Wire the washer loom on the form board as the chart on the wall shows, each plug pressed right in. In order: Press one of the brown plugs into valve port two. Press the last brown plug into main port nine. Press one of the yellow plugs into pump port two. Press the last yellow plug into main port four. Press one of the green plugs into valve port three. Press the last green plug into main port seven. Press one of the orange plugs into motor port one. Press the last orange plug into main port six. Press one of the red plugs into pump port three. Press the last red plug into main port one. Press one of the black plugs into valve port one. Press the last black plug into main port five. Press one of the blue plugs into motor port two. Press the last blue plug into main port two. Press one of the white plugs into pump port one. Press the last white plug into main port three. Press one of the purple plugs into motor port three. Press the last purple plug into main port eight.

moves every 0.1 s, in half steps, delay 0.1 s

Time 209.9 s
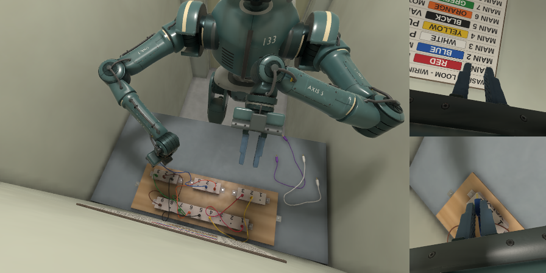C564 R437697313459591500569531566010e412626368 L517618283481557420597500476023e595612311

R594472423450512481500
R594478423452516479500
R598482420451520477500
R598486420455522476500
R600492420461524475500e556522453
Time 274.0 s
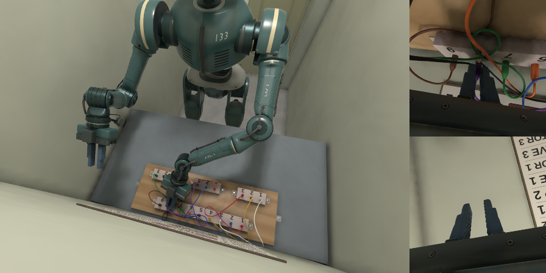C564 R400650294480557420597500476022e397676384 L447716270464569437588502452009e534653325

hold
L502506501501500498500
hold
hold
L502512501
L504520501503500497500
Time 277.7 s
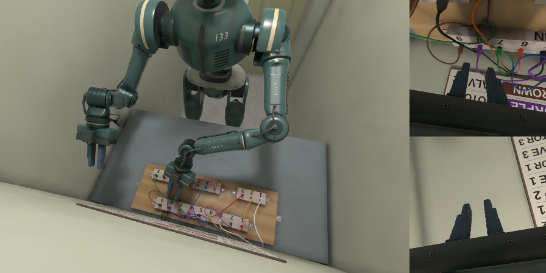C564 R400650294481557420597500476022e397676384 L452703279463568437587502451027e545646321

L511414543
L509426535
L507446527e502468493
L504472516
hold
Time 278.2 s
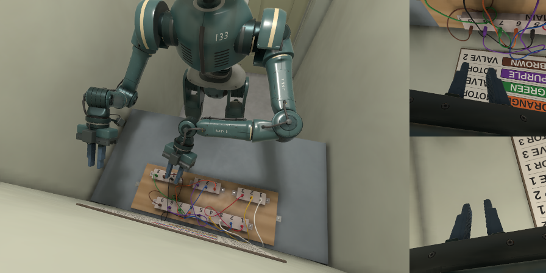C564 R400650294480557420597500476022e397676384 L456680291463568437587502451030e550637319

hold
L498500499
L498500500
hold
hold
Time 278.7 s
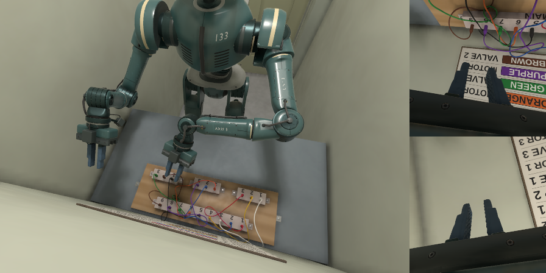C564 R400650294480557420597500476022e397676384 L456679291464568437587502451030e550636319

hold
hold
hold
hold
hold
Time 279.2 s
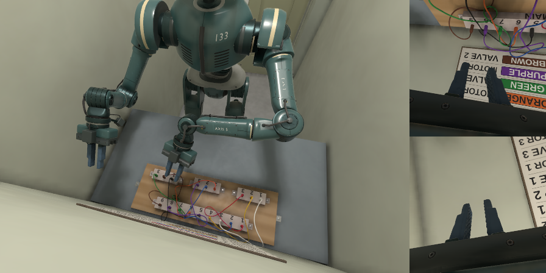C564 R400650294480557420597500476022e397676384 L456679291463568437587502451030e550636319

hold
hold
hold
hold
hold
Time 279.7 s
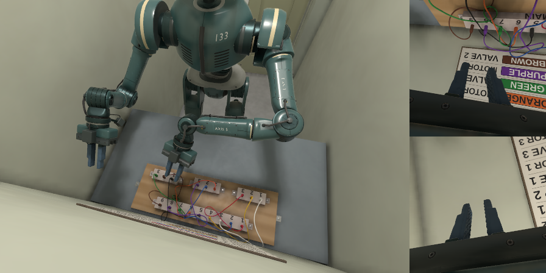C564 R400650294480557420597500476022e397676384 L456679291463568437587502451030e550636319

done
